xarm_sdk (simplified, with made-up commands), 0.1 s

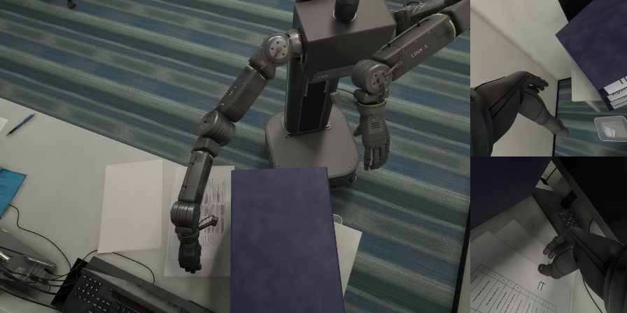R 605 -580 31, -1 0 -100, 98 -20 -1, 20, tips 13 23 104, 18 55 106, 3 55 105, -11 56 102, -23 57 92. L 475 -78 329, 0 0 -100, -100 0 0, 81, tips 13 10 103, 18 -89 104, 3 -90 105, -11 -90 102, -24 -88 86. Camera 853 -400 1181, -45 0 -89, 17 98 -9
right.set_servo_cartesian([605.3, -579.5, 30.9, -179.4, 0.2, 78.2])
right.set_gripper_position(211)
right.move_thumb(12.7, 22.9, 104.4)
right.move_index(17.6, 55.5, 105.6)
right.move_middle(3.4, 55.5, 105.4)
right.move_ring(-10.5, 55.8, 102.5)
right.move_little(-23.5, 57.3, 91.8)
left.set_servo_cartesian([474.7, -77.8, 329.3, 179.9, 0.1, -90.0])
left.set_gripper_position(850)
left.move_thumb(12.6, 10.3, 103.3)
left.move_index(17.7, -89.0, 104.3)
left.move_middle(3.3, -89.5, 105.2)
left.move_ring(-10.5, -90.1, 102.1)
left.move_little(-23.7, -87.9, 85.7)

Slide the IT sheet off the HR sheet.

right.set_servo_cartesian([599.7, -578.0, 17.8, -178.5, 0.3, 80.2])
right.set_gripper_position(217)
right.move_thumb(12.7, 22.8, 104.4)
right.move_index(17.7, 55.4, 105.6)
right.move_middle(3.4, 55.6, 105.8)
right.move_little(-23.4, 57.4, 91.7)
left.set_servo_cartesian([474.5, -77.8, 329.4, 179.9, 0.0, -90.0])
